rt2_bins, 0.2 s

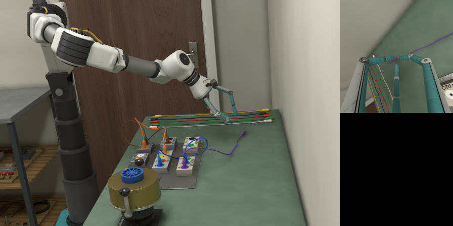R 688 -349 93, 61 11 -78, -77 -15 -62, 22, tips 0 -17 199, 15 9 199, -15 9 199. Base. Camera 516 -1955 664, -3 95 -31, 99 0 -11

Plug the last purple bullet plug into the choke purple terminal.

0 133 137 113 134 113 162 223 128 128 128 128 128 128 128 128 128 128 128 128
